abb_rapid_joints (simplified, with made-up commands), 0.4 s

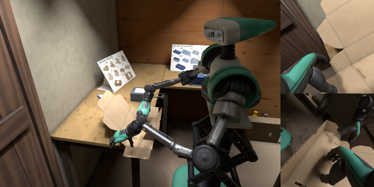R joints 41 33 -55 98 64 -63 -46, 454 -35 821, 17 -6 -98, 3 100 -6, 54, tips 15 12 124, 21 80 126, 4 82 126, -12 82 122, -27 85 109. L joints 23 43 -30 102 33 -60 38, 528 214 834, 1 -17 -98, -100 -1 -1, 87, tips 15 4 124, 21 -98 125, 4 -97 125, -13 -99 122, -28 -99 105. Torso joints 292. Base. Camera 262 979 1572, 18 -87 -46, -98 -20 -1
T_ROB_R: MoveAbsJ [41.0,33.1,-54.7,97.8,63.8,-63.1,-46.1], v10, fine, tool0;
T_ROB_R: g_MoveTo 54.4;
T_ROB_R: Set_thumb [15.1,11.8,124.3];
T_ROB_R: Set_index [20.8,80.4,125.7];
T_ROB_R: Set_middle [4.2,82.0,125.5];
T_ROB_R: Set_ring [-12.4,82.4,121.9];
T_ROB_R: Set_little [-27.0,84.7,108.9];
T_ROB_L: MoveAbsJ [23.3,43.0,-30.3,102.4,33.1,-59.6,37.7], v10, fine, tool0;
T_ROB_L: g_MoveTo 87.2;
T_ROB_L: Set_thumb [15.3,4.4,124.1];
T_ROB_L: Set_index [20.5,-98.1,125.4];
T_ROB_L: Set_middle [4.1,-97.5,125.4];
T_ROB_L: Set_ring [-12.6,-98.6,121.5];
T_ROB_L: Set_little [-28.1,-98.6,105.4];
Set_torso [291.6];
Set_base [0.0,0.0,0.0];

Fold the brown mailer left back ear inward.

T_ROB_R: MoveAbsJ [41.1,32.7,-55.4,97.1,62.7,-63.3,-45.7], v20, fine, tool0;
T_ROB_R: g_MoveTo 59.2;
T_ROB_R: Set_thumb [15.3,11.4,124.3];
T_ROB_R: Set_index [22.8,88.6,125.5];
T_ROB_R: Set_middle [4.2,81.5,125.5];
T_ROB_R: Set_ring [-12.4,82.7,121.8];
T_ROB_L: MoveAbsJ [22.7,40.6,-33.1,106.4,27.3,-62.4,43.1], v150, fine, tool0;
T_ROB_L: g_MoveTo 87.1;
T_ROB_L: Set_index [20.5,-98.2,125.4];
T_ROB_L: Set_middle [4.0,-97.9,125.4];
T_ROB_L: Set_ring [-12.6,-98.8,121.6];
T_ROB_L: Set_little [-27.4,-98.1,105.4];
Set_base [0.0,0.2,0.0];
